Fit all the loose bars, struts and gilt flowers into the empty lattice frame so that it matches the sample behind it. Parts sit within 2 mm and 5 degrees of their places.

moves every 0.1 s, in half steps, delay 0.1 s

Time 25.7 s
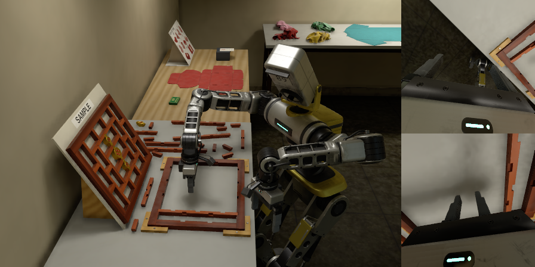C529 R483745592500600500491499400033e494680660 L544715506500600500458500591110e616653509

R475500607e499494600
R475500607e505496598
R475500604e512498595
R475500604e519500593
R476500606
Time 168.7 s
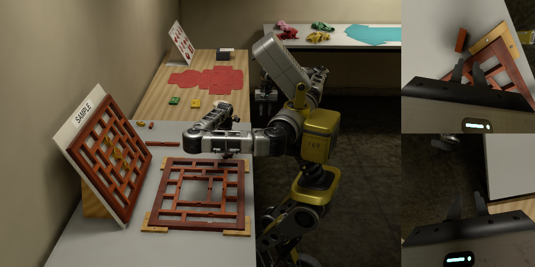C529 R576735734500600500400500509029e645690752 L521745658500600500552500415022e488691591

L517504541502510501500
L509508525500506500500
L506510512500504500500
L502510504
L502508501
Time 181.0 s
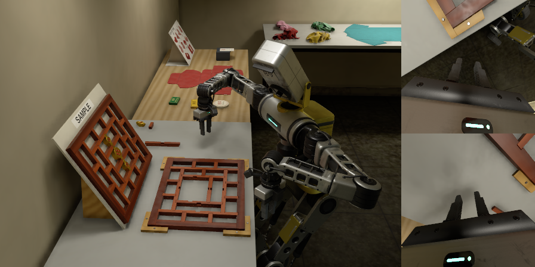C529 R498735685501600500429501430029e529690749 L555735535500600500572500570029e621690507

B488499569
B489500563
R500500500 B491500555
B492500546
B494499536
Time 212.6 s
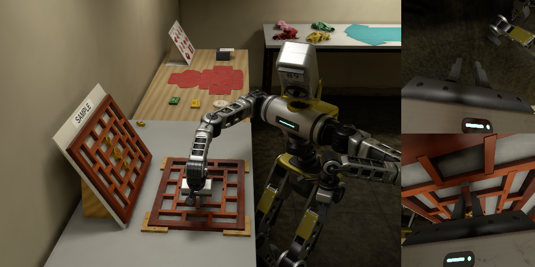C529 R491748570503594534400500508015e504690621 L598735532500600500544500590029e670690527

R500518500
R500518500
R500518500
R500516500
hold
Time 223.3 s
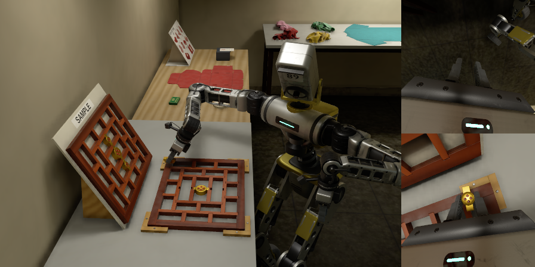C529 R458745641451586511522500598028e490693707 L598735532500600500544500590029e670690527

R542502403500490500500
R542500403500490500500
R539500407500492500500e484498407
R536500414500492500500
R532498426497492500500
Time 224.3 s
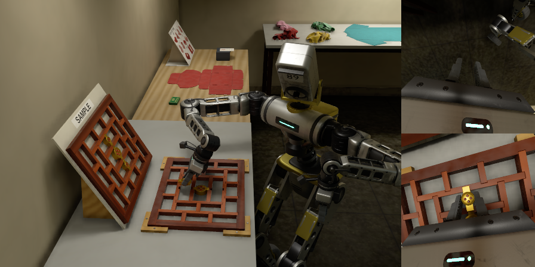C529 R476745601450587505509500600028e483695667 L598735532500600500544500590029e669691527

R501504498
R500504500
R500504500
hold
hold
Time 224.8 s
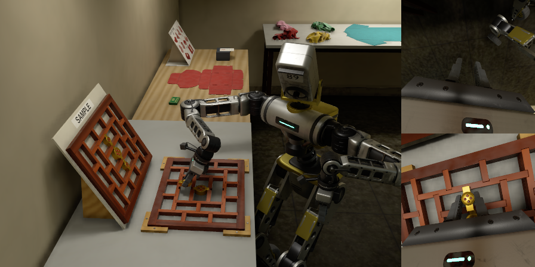C529 R476746600450587504509500600028e483695667 L598735532500600500544500590029e669691527

hold
R499510502
R499518502
R499520502
R500520500
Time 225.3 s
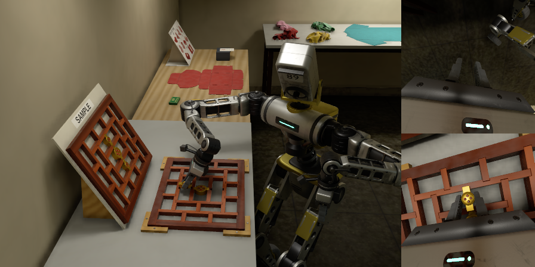C529 R476748600450587505509500600028e483696667 L598735532500600500544500590029e669691527

R500520500
R500518500
R500516500
R500514500
R500508500
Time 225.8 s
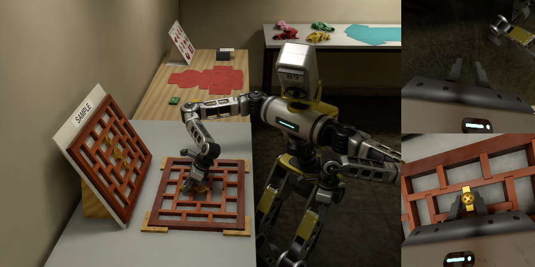C529 R476753600450586504509500600028e483698667 L598735532500600500544500590029e669691527

hold
R500504500
hold
R500504500500500500514
hold
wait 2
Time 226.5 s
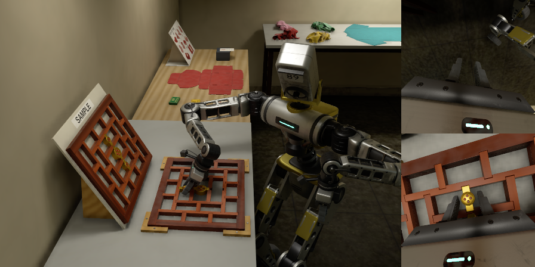C529 R476754600450586504509500600042e483699667 L598735532500600500544500590029e669691527

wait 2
R500476500
R499456502
R493456509500498500500
R483468525500496500509
R475482546500494500500
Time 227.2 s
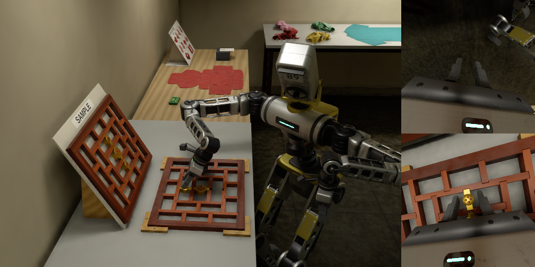C529 R475746602450586504508500600042e483696668 L598735532500600500544500590029e669691527

R469494567500492500514
R471500586500490500500e509492603
R476502600500488500509e520486619
R482500605500488500500
R486500606501488498500
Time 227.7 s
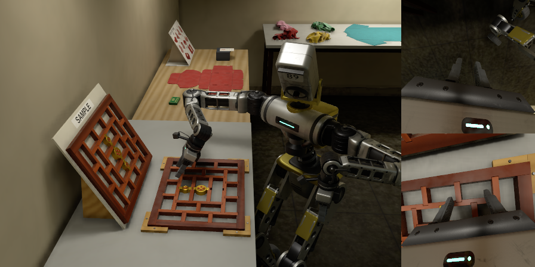C529 R468745624450586499499500600070e484693692 L598735532500600500544500590029e670690527

R488500607501488498500
R490500608500488500500
R488500607500488500500
R486500606500490500500
R481500607500490500500
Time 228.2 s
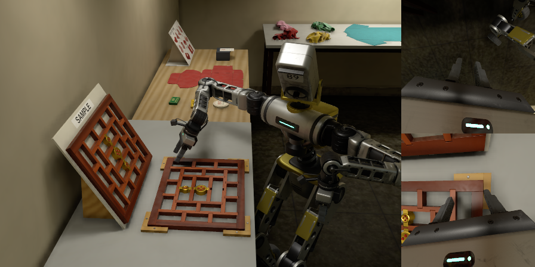C529 R464745653450587493487500599070e502692725 L598735532500600500544500590029e670691527

R472500605502488501500
R460500598502488501500e579498548
R444500588501488498500e555502530
R427500572501488498500e520502510
R412500556500488500500
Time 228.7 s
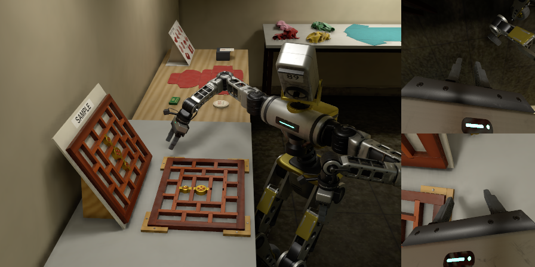C529 R453745680452587488476500597070e525690742 L598735532500600500544500590029e670691527

R400500534500486500500
R395500515502486501500
R394500496502488501500
R397500486502488501500
R406500481500490500500
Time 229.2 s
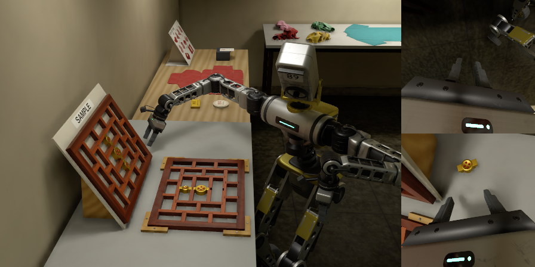C529 R425745685454587482464500593070e514691735 L598735532500600500544500590029e670691527

R419500478500490500500
R439500481502492501500
R458500485502496501500
R476504489
R486506492500498500500
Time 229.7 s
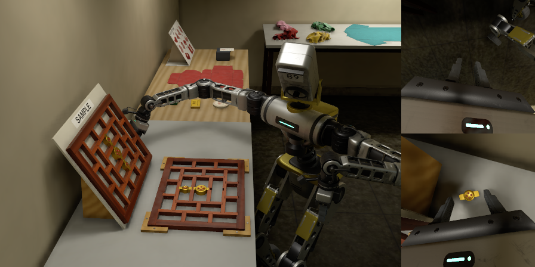C529 R408745681455587479458500591070e499692722 L598735532500600500544500590029e670691527

R494506495
R498506499
hold
hold
hold
R502518501
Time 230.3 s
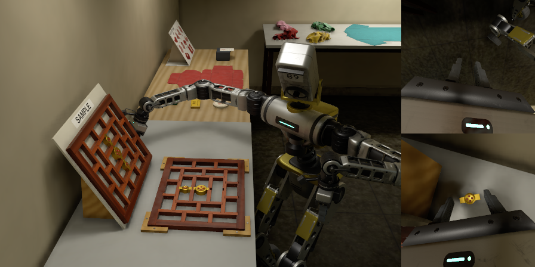C529 R406746680455587478457500590070e498692720 L598735532500600500544500590029e670691527

R502534501
R500536500
R498530499
R500518500
R500506500
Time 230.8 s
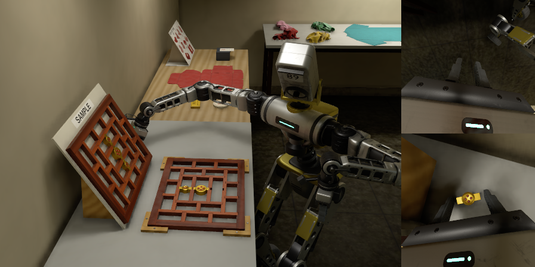C529 R406753681455587479457500590070e497694719 L598735532500600500544500590029e669691527

hold
R500498500502498501460
R500500500502498501460
R500500500499500502460
R500500500498500499490
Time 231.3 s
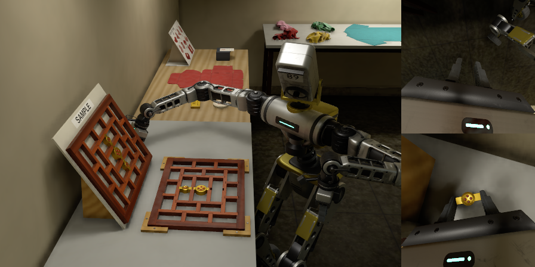C529 R406754681455587479456499590053e497694719 L598735532500600500544500590029e669691527

R500500500500500500490
R500500500500500500490
R500500500
hold
hold
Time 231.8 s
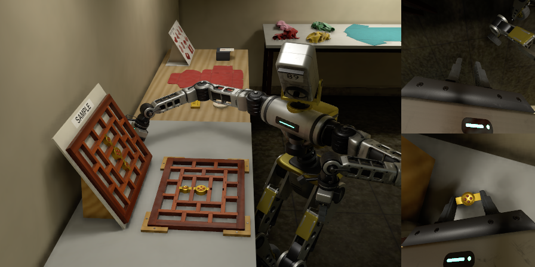C529 R406754681455587478457500590053e497694719 L598735532500600500544500590029e670691527

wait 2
R500476500
R504456501
R522454507
R543468513500502500500
R558482517
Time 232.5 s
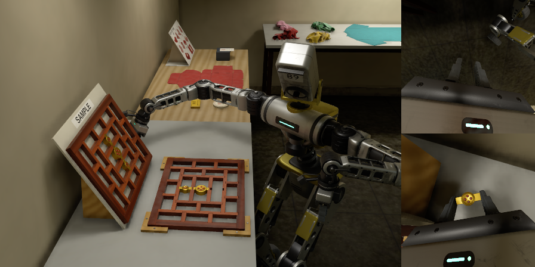C529 R409747681455587478457500590053e499692722 L598735532500600500544500590029e670691527

R558494517
R543504513
R525508507
R510508503
R503506500
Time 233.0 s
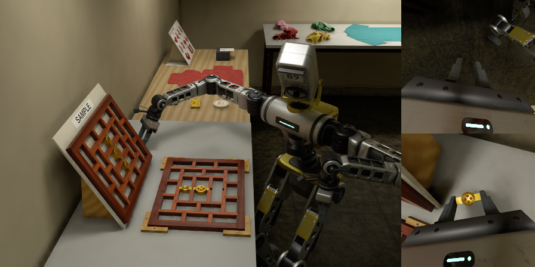C529 R421745685455587479457500590053e509691731 L598735532500600500544500590029e669691527

R500504500
hold
R500502500
hold
hold
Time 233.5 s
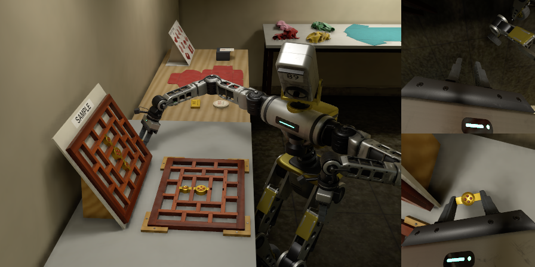C529 R421746685455587479457500590053e509691732 L598735532500600500544500590029e669691527

hold
R500516500
R500532500
R498534499
R500526500
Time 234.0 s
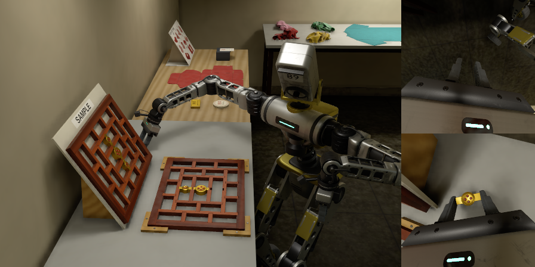C529 R421751685455587479457500590053e508691731 L598735532500600500544500590029e670691527

R500516500
R500508500
R500504500
hold
hold
R500500500500500500514
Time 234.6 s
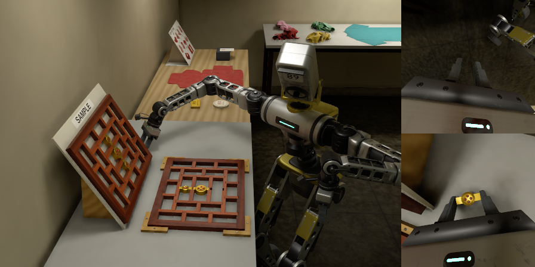C529 R421754685455587479457500590053e508691731 L598735532500600500544500590029e670691527

hold
hold
hold
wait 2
R500478503
R500456503500502500500
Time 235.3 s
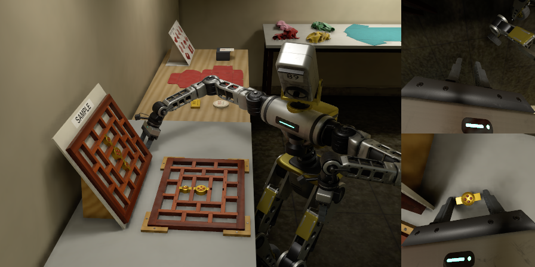C529 R421754685455587479457500590067e508691731 L598735532500600500544500590029e670691527

R505454504502508497500
R508466506503516492493
R515482514504526488500
R523496520505538484493
R527500524503548480500
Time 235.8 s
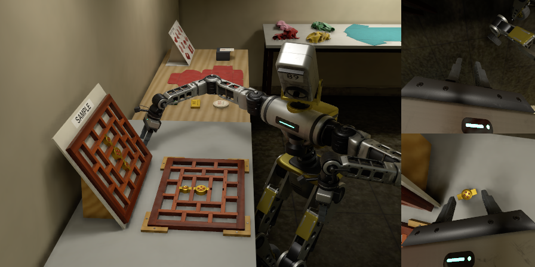C529 R424745688458590488472500596053e509691731 L598735532500600500544500590029e669691527

R530500526503554477493
R532500530501556476500
R531502529500556474500
R524502521495556474500
R511500509491556475500
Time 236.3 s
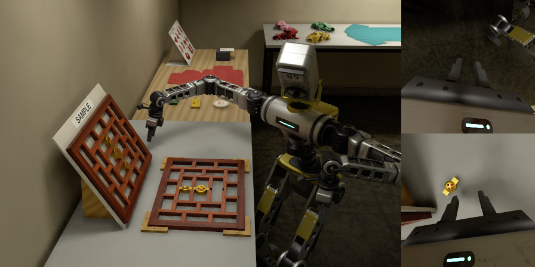C529 R432745695479598505524500597046e506691729 L598735532500600500544500590029e669691527

R493500492490556477500
R476500476489554479500e453498446 Le500502500
R469500468486554479500
R468498470483554482500
R472502474484550485500
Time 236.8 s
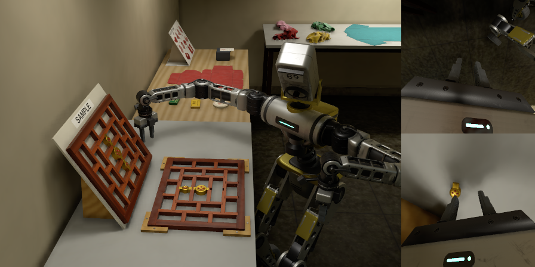C529 R428744690502600498570500572046e496691718 L598735532500600500544500590029e669691527

R476500476486544489500
R482500481489532494500
R487502487492522497500
R492506494494514498500
R495510496497508498500
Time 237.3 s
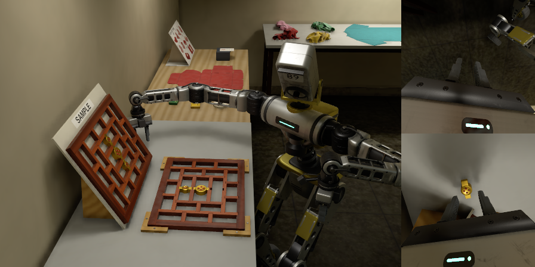C529 R423745685507599485589500545046e490692707 L598735532500600500544500590029e669691527

R498510499
R500508500
hold
hold
hold
R500518500
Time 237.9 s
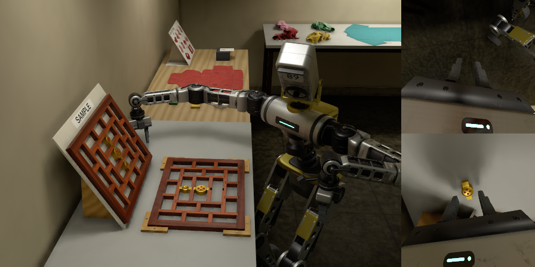C529 R422747685508598484590500543046e489692706 L598735532500600500544500590029e669691527

R500534500
R500536500
R500530500
R500516500
hold
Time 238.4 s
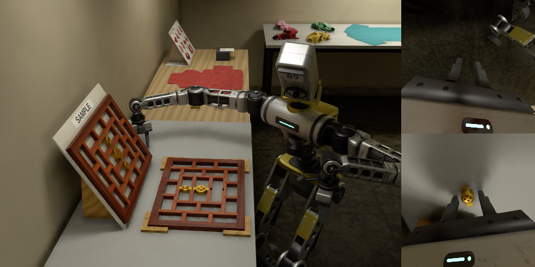C529 R422754685508598484590500543046e489695706 L598735532500600500544500590029e669691527

R500500500
R500500500500500500460
R500500500500500500460
R500500500500500500466
hold
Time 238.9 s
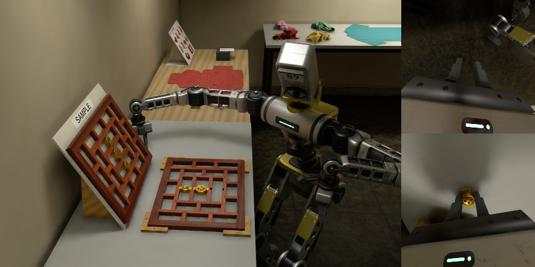C529 R422755685508598485590500543028e489695706 L598735532500600500544500590029e669691527

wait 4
R500476500
R501454498
R511452493500498500500
R524464486500494500500
R542480475500488500500
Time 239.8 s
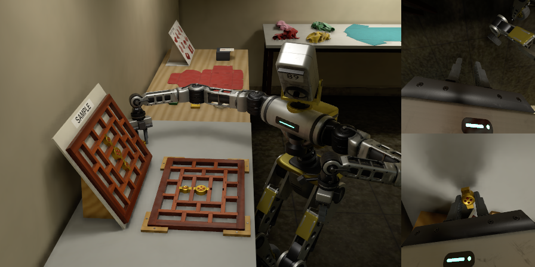C529 R424746684508599485590500544028e490693707 L598735532500600500544500590029e669691527

R560492465500482500500
R573498455498480499500
R582502447498478499500
R584502441498476499500
R582500440498476499500
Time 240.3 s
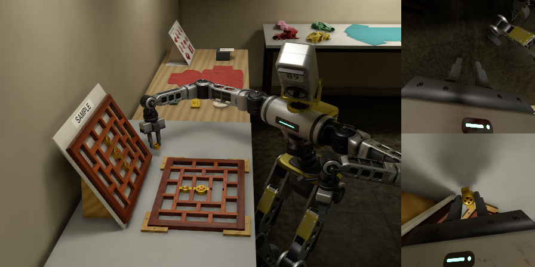C529 R442745672509599486580500560028e497692719 L598735532500600500544500590029e669691527

R580500438498476499500
R580500436498476499500
R578500432500476497500
R575500432500476497500
R574502431498476499500e482498478
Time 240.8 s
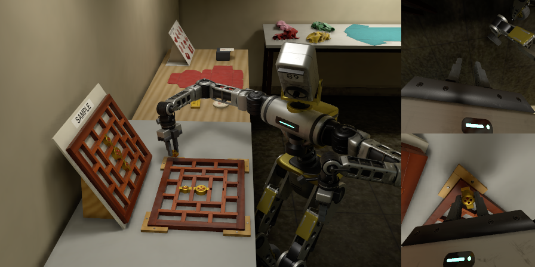C529 R464745655513599489565500576028e499692721 L598735532500600500544500590029e669691527

R572500429498476499500e476498472
R570500425500476500500e472500461
R569500424500476500500e468500450
R566500425498476499500
R563500422498476499500
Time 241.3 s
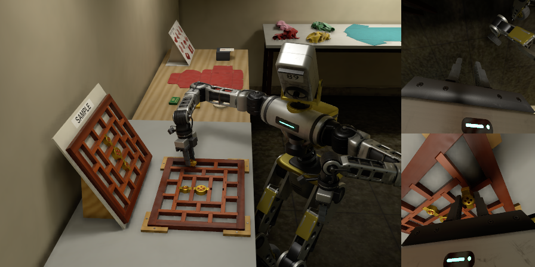C529 R484745635515599492545501589028e492692711 L598735532500600500544500590029e669691527

R561500421498476499500
R560500420500476500500
R558500418500476500500
R555500416498476499500e481500407
R549500424498480499500e488496410
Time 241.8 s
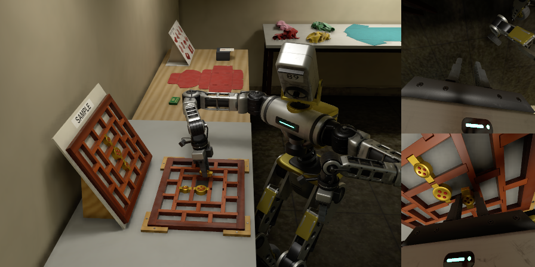C529 R500745613517598496523500597028e484693689 L598735532500600500544500590029e669691527

R540500435499482502500
R529498449497486500500
R520500465498490499500
R513504480
R507506488500498500500
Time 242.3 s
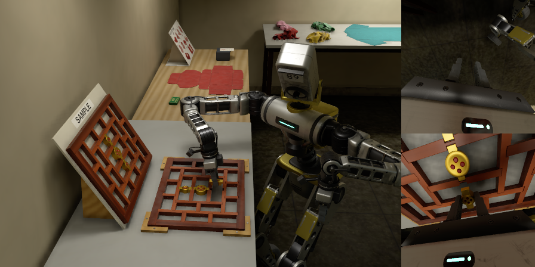C529 R509745598518598497510501600028e482693670 L598735532500600500544500590029e669691527

R502506494
R500506500
R499504502
R500502500
R500502500
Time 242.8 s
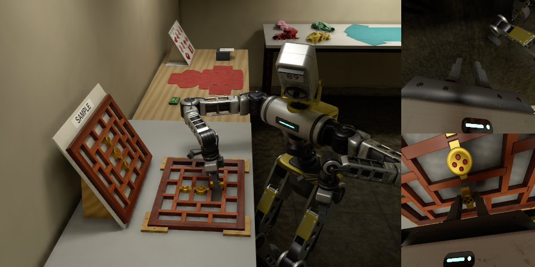C529 R510746597518598497509501600028e482693669 L598735532500600500544500590029e669691527

hold
hold
hold
R500510500
R500518500500498500500
R500520500
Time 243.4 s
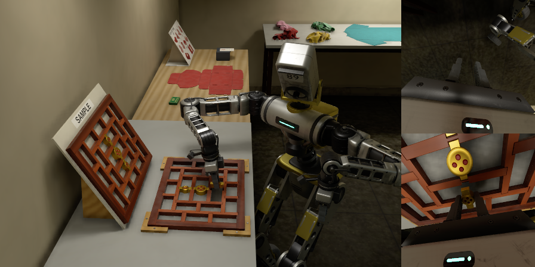C529 R510747597517598497509501600028e482694669 L598735532500600500544500590029e669691527

R500520500
R500520500
R500518500
R500516500
R500514500
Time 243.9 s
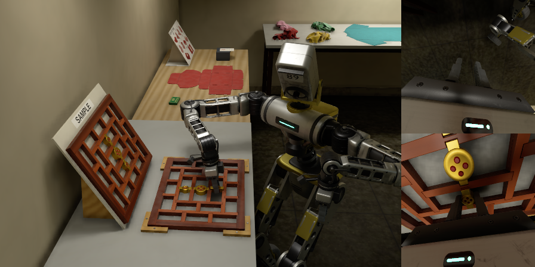C529 R510753597518598497509501600028e483697669 L598735532500600500544500590029e669691527

R500510500
hold
hold
R500504500500500500514
hold
hold
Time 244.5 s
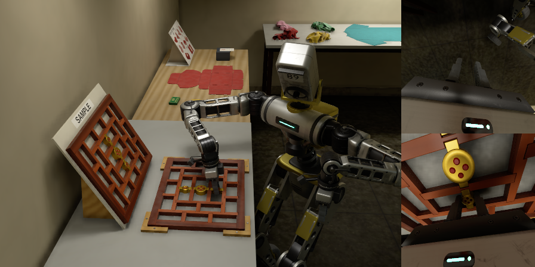C529 R510754597517598497509501600037e483697669 L598735532500600500544500590029e669691527

hold
hold
hold
R500476500
R500454503
R497452513
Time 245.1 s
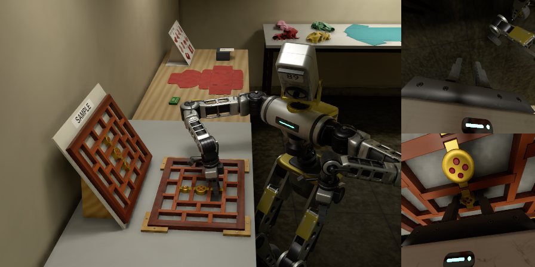C529 R510753597518598497509501600042e483697669 L598735532500600500544500590029e669691527

R493462525500500503523
R487474546
R484478563501500506531
R479470580502500507500
R477458588502500507522
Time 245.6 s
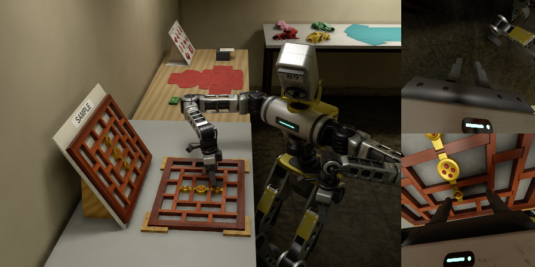C529 R507743607515599497509502600088e482692679 L598735532500600500544500590029e669691527

R476452593501500508500
R478450594503500510500
R476450593504500508500
R476452593502500507500
R475452594502500507500
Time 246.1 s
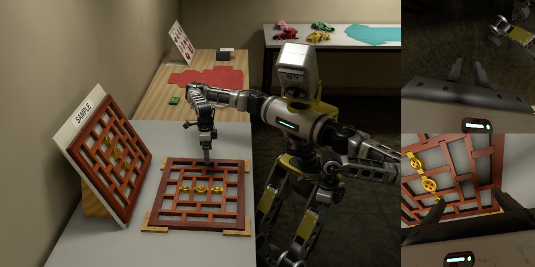C529 R501730632506600498509501600110e488688704 L598735532500600500544500590029e669691527

R477452591504500508500
R481460574502500507500
R487472553502500504500
R492486527
R497496508
